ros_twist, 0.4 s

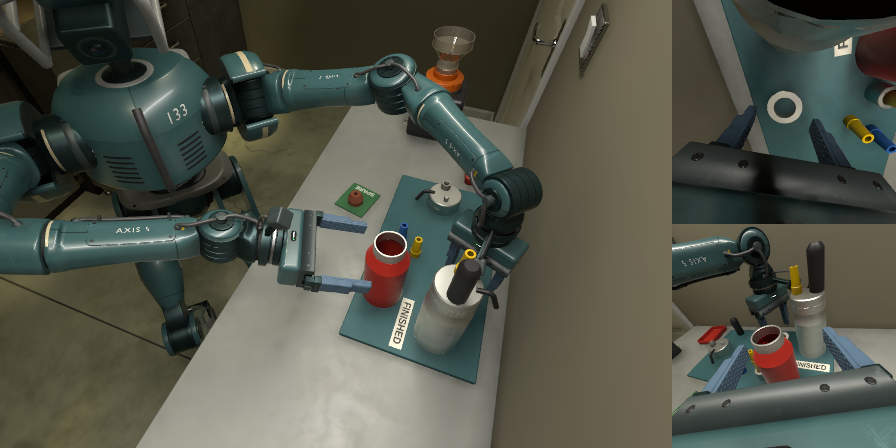R 506 239 1022, 42 88 -23, 90 -44 0, 100. L 566 441 913, 0 0 -100, -94 -33 0, 72. Base. Camera 791 58 1502, -57 28 -77, 44 90 0

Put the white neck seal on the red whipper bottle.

right_twist: {linear: {x: -0.017, y: 0.108, z: -0.148}, angular: {x: 0.00, y: 0.00, z: 0.00}}
right_gripper: {position: 0.100}
left_twist: {linear: {x: 0.001, y: -0.006, z: -0.056}, angular: {x: 0.00, y: 0.00, z: 0.00}}
left_gripper: {position: 0.072}
cmd_vel: {linear: {x: 0.000, y: 0.000}, angular: {z: 0.000}}
